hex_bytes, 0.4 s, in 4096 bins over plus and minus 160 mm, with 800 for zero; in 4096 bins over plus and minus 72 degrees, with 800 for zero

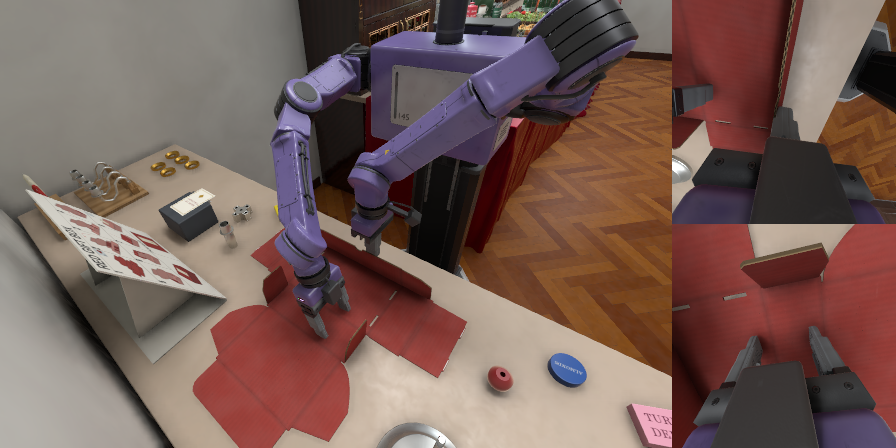R -58 595 359, 19 97 -15, -62 0 -78, 69. L 42 538 498, 0 100 0, 62 0 78, 0. Base. Camera 1393, -6 67 74, 100 9 0

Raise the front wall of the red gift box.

800800800800800800410800673943800800800FFF800800800
